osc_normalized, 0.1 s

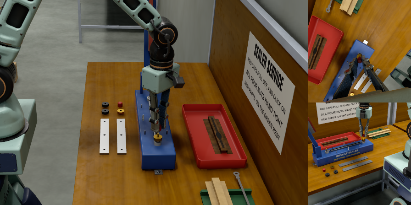R 462 67 133, 1 0 -100, -71 -70 -1, 17. Base. Camera 324 -1057 806, 9 88 -47, 100 -9 4

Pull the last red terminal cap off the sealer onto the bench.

[-0.003, 0.001, 0.014, 0.000, 0.001, -0.027, 1.00, 0.000, 0.000, 0.000]
